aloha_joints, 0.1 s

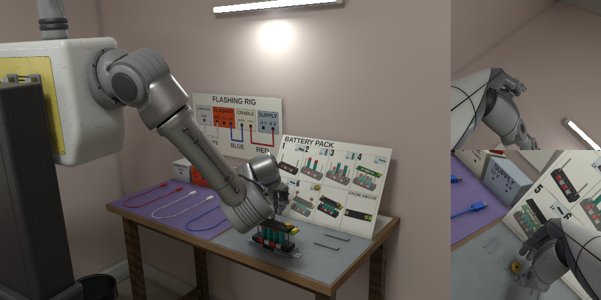R joints 16 31 -34 93 14 -58 36, 628 -260 42, -1 -1 -100, 99 11 -1, 29, tips 15 28 134, 26 73 136, 7 73 135, -11 43 71. L joints -4 47 2 141 -28 -38 146, 515 351 608, 81 -56 17, -47 -80 -36, 104, tips 9 10 133, 25 -112 135, 7 -113 135, -11 -113 131. Torso joints 889. Base. Camera -580 -920 662, 79 56 -27, 56 -82 -6
[-0.072, 0.814, 0.035, 2.465, -0.487, -0.660, 2.539, 1.00, 0.009, 0.010, 0.133, 0.025, -0.112, 0.135, 0.007, -0.113, 0.135, -0.011, -0.113, 0.131, 0.283, 0.542, -0.602, 1.626, 0.244, -1.005, 0.621, 0.28, 0.015, 0.028, 0.134, 0.026, 0.073, 0.136, 0.007, 0.073, 0.135, -0.011, 0.043, 0.071, 0.889, 0.000, 0.000, 0.000]

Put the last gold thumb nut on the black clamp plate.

[-0.072, 0.814, 0.035, 2.465, -0.488, -0.659, 2.540, 1.00, 0.009, 0.010, 0.133, 0.025, -0.112, 0.135, 0.007, -0.113, 0.135, -0.011, -0.113, 0.131, 0.282, 0.543, -0.603, 1.620, 0.247, -0.988, 0.615, 0.28, 0.015, 0.028, 0.134, 0.026, 0.074, 0.136, 0.007, 0.073, 0.135, -0.011, 0.043, 0.071, 0.889, 0.000, 0.000, 0.000]
